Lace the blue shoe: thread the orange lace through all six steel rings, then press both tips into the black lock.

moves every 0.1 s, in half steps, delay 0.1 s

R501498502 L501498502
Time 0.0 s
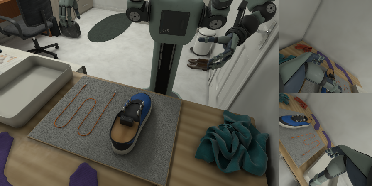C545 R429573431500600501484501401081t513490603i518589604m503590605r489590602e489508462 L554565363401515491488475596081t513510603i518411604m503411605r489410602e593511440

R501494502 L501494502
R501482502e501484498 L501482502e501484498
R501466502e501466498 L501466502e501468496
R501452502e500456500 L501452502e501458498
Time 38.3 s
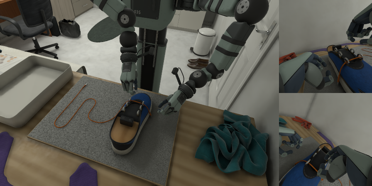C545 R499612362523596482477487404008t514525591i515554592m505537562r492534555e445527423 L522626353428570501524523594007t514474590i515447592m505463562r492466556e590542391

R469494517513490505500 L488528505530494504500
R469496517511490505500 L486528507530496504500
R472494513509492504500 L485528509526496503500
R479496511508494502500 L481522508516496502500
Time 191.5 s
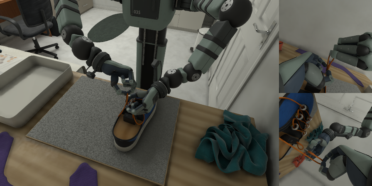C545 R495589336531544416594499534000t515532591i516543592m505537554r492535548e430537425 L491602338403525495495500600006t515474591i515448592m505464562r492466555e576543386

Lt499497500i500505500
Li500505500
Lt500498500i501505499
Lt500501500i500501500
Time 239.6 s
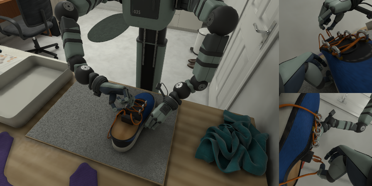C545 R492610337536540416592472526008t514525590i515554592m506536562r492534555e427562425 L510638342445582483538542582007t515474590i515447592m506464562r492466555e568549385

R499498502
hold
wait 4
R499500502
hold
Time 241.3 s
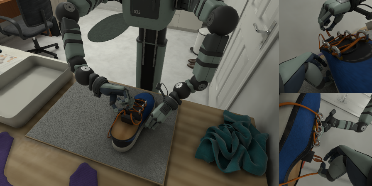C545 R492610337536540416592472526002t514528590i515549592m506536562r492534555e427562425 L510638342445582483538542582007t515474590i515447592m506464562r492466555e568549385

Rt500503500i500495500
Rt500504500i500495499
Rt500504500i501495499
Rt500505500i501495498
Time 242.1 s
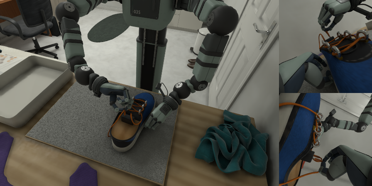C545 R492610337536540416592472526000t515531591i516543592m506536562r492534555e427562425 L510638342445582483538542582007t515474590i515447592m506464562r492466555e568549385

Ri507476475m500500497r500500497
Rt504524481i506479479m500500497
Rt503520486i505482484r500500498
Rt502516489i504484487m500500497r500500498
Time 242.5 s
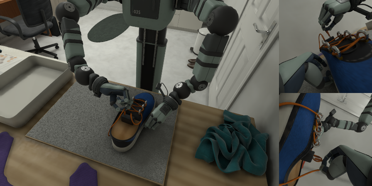C545 R492610337536541416592472526000t515536589i516540590m506537559r492534552e427562425 L510638342445582483538542582007t515474590i515447592m506464562r492466555e568549385

Rt502512493i503487491r500500498
Rm500500497r500500498
Rr500500498
Rt502513492m500500498r500501498
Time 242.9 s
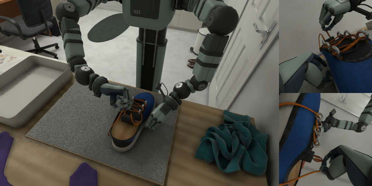C545 R492610337536541416592472526000t514535590i516541591m506537556r492534550e427562425 L510638342445582483538542582007t515474590i515447592m506464562r492466555e568549385

Rt502514492i503486489m500501498
hold
Rt503515491i504486488r499501499
Ri504485487
Rt503516490
R499500502t503517489i504484486r500501500
R499504502
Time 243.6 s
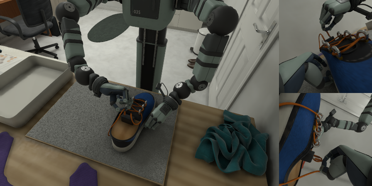C545 R492610337536541416592472526000t514535590i516541591m506538553r491535547e427562425 L510638342445582483538542582007t515474590i515447592m506464562r492466555e568549385

R499508504t503517488i504483485
R499512504t504518487i505482484
R499516504t505521485i505480482
R499520504t506523483i506479479
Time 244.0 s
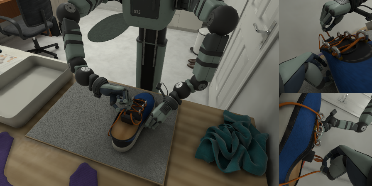C545 R492610337536540416592472526000t513535590i516541591m506538553r491536547e428563425 L511638342445582483538542582007t515474590i515447592m506464562r492466555e568549385

R497522505t506525480i506477476
R497526505t507525479i507477475
R497528505t507525478
R498528506i507476474
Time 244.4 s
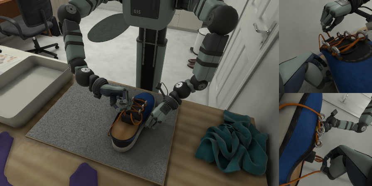C545 R492611337537539415592471527000t513536590i516542592m506538553r491536547e428564425 L511637343445582483538542582007t515474590i515447592m506464562r492466555e568549385

R499526504
R499524504 L500498500
R497524505
hold
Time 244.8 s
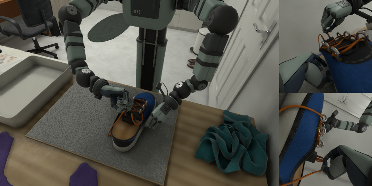C545 R492612337537539415592471527000t512537590i516542592m506538553r491536547e429565425 L511637342445582483538542582007t514474590i515447592m506464562r492466555e568549385

hold
hold
hold
hold
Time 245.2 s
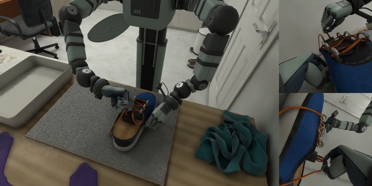C545 R493612337537539416592471527000t512538590i516543591m506538553r491536547e429565425 L511637342445582483538542582007t514474590i515447592m506464562r492466555e568549385

R495508503 Lt501500500
R498496501 Lt502500500
R498494501
R498494501
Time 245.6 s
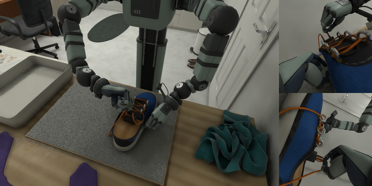C545 R493612337536541416592471526000t512538590i516542591m506538553r491536547e428564425 L511638342445582483538542582007t514474590i515447592m506464562r492466555e568549385

Lt502500501
hold
hold
Rt508521481i506477478
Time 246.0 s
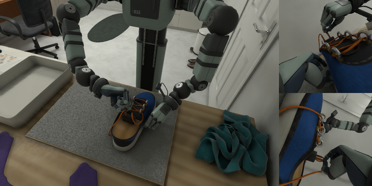C545 R492612337536541416592472526000t511538590i516542591m506538553r491536547e428563425 L510637342445582483538542582007t515474591i515447592m506464562r492466555e568549385

Rt509523478i507476475
Lt499500500
hold
hold
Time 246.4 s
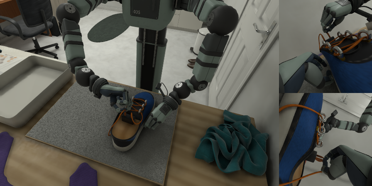C545 R492612337536540416592472526000t511537590i516541591m506538553r491536547e428563425 L510637342445582483538542582007t515474591i515447592m506464562r492466555e568549385

hold
hold
hold
hold
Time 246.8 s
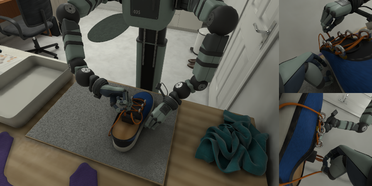C545 R492612337536540416592472526000t511537590i516541591m506538553r491536547e428563425 L510638342445582483538542582007t515474591i515447592m506464562r492466555e568549385

hold
hold
hold
hold
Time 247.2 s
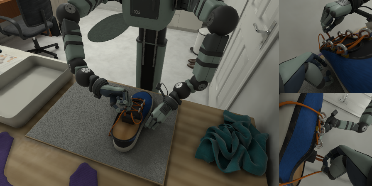C545 R492612337536540416592472526000t511537590i516541591m506538553r491536547e428563425 L510638342445582483538542582007t515474591i515447592m506464562r492466555e568549385

hold
hold
hold
hold
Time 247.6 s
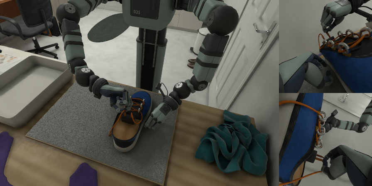C545 R492612337536540416592472526000t511537590i516541591m506538553r491536547e428563425 L510638342445582483538542582007t515474591i515447592m506464562r492466555e568549385

hold
hold
hold
hold
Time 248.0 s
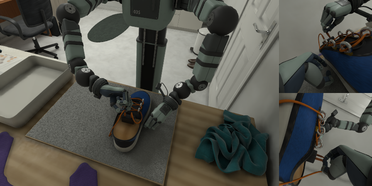C545 R492612337536540416592472526000t511537590i516541591m506538553r491536547e428563425 L510638342445582483538542582007t515474591i515447592m506464562r492466555e568549385

hold
hold
hold
hold
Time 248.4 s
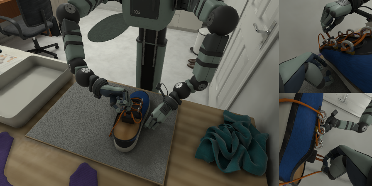C545 R492612337536540416592472526000t511537590i516541591m506538553r491536547e428563425 L510638342445582483538542582007t515474591i515447592m506464562r492466555e568549385

hold
hold
hold
hold
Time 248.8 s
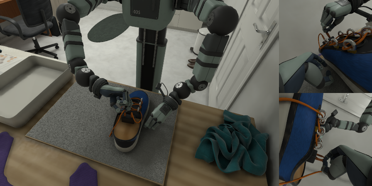C545 R492612337536540416592472526000t511537590i516541591m506538553r491536547e428563425 L510638342445582483538542582007t515474591i515447592m506464562r492466555e568549385

hold
hold
hold
hold
